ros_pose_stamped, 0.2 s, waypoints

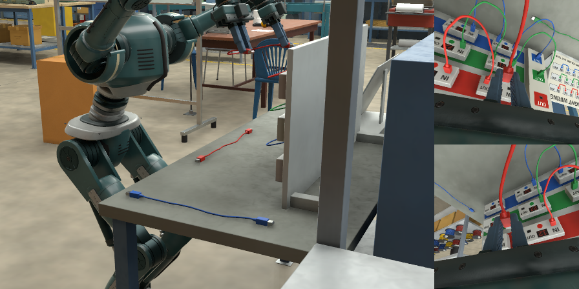R 470 -71 351, 44 -14 -89, 29 96 0, 15. L 511 132 349, 46 8 -88, -18 98 -1, 15. Base. Camera 1137 -1523 555, -44 85 -29, 89 46 0
right_pose: {position: {x: 0.4698, y: -0.0705, z: 0.3512}, orientation: {x: 0.141, y: 0.961, z: -0.037, w: 0.236}}
right_gripper: {position: 0.0148}
left_pose: {position: {x: 0.5107, y: 0.1323, z: 0.3488}, orientation: {x: -0.091, y: 0.966, z: 0.020, w: 0.242}}
left_gripper: {position: 0.0147}
base: {forward: 0.0000, left: 0.0000, turn_left: 0.000}

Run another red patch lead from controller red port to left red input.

right_pose: {position: {x: 0.5113, y: -0.0329, z: 0.3506}, orientation: {x: 0.069, y: 0.968, z: -0.013, w: 0.240}}
right_gripper: {position: 0.0000}
left_pose: {position: {x: 0.5492, y: 0.1445, z: 0.3485}, orientation: {x: -0.040, y: 0.969, z: 0.008, w: 0.245}}
left_gripper: {position: 0.0000}
base: {forward: 0.0001, left: 0.0000, turn_left: 0.000}
